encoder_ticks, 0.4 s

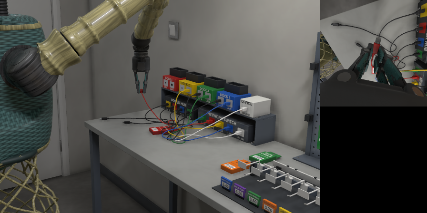R joints 127 13 51 106 -58 -57 13, 665 65 959, 0 0 -100, 84 -54 0, 14. Torso joints 601. Base. Camera -366 -1544 1413, 56 79 -27, 82 -58 0
3489,2197,2625,3253,1391,1401,2191,14,601,0,0,2048

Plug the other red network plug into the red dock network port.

3497,2139,2583,3152,1473,1409,2451,0,600,0,0,2048
